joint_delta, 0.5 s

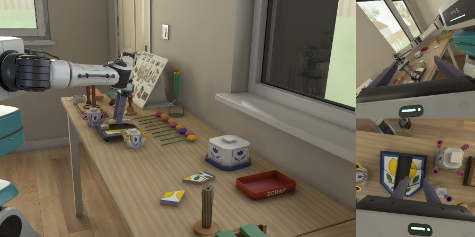R joints 79 24 -71 46 -96 97 -107, 592 -221 58, -13 16 -98, 79 62 0, 50. L joints 42 41 -12 87 -48 91 -82, 454 158 310, -13 -99 -7, -90 14 -40, 128. Torso joints 323. Base. Camera -767 -887 521, 92 26 -30, 28 -96 2

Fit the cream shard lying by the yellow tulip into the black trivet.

R488495496491497485494490 B500500500
